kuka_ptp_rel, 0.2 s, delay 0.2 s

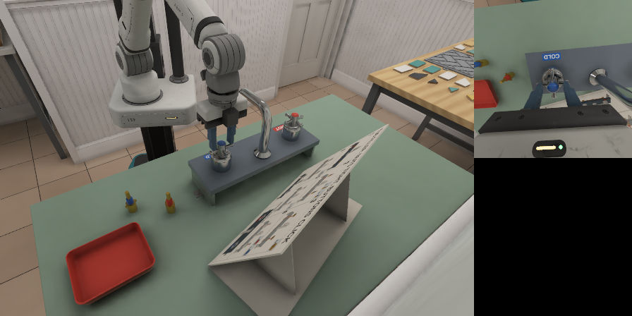R joints -28 29 85 0 66 3, 577 268 981, 0 -1 -100, -42 91 -1, 42. Torso joints 421. Camera 1096 201 1414, -72 15 -68, 16 99 5

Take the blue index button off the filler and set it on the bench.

GRIP(1.5)
